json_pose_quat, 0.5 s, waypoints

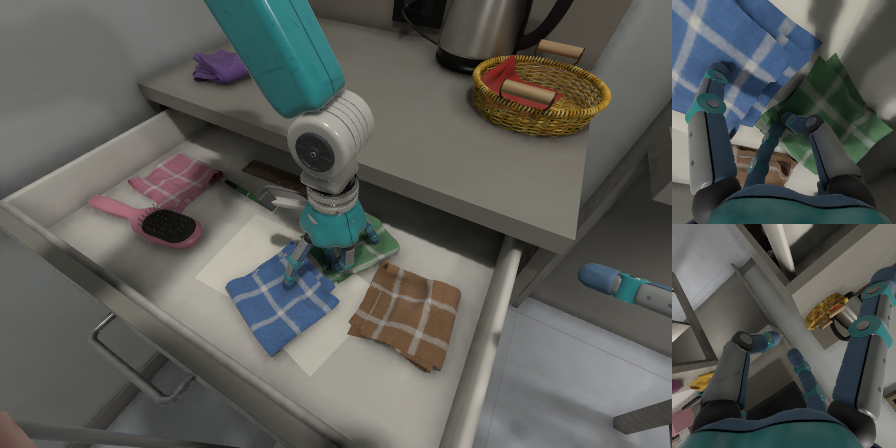R 345 -130 238, 77 18 -61, 59 15 79, 16, tips 0 -15 123, 96 0 109, 0 15 123, -96 0 108. L 376 187 17, -1 -1 -100, 44 90 -1, 0, tips 0 6 123, 76 0 122, 0 -7 124, -75 0 122. Base. Head 31 49. Camera 143 41 411, 56 34 -75, 52 -85 0
{"right": {"position": [0.345, -0.130, 0.238], "rotation": [0.274, 0.554, 0.706, 0.346], "gripper": 0.016, "thumb": [0.000, -0.015, 0.123], "index": [0.096, 0.000, 0.109], "middle": [0.000, 0.015, 0.123], "ring": [-0.096, 0.000, 0.108]}, "left": {"position": [0.376, 0.187, 0.017], "rotation": [0.004, -0.226, -0.974, 0.005], "gripper": 0.000, "thumb": [0.000, 0.006, 0.123], "index": [0.076, 0.000, 0.122], "middle": [0.000, -0.007, 0.124], "ring": [-0.075, 0.000, 0.122]}, "base": [0.000, 0.000, 0.000], "head": [0.548, 0.849]}

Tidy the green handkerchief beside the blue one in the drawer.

{"right": {"index": [0.097, 0.000, 0.109], "ring": [-0.097, 0.000, 0.109]}, "left": {"position": [0.375, 0.182, 0.017], "rotation": [0.005, -0.226, -0.974, 0.005], "thumb": [0.000, -0.004, 0.118], "index": [0.075, 0.000, 0.122], "middle": [0.000, 0.007, 0.116]}, "head": [0.546, 0.846]}
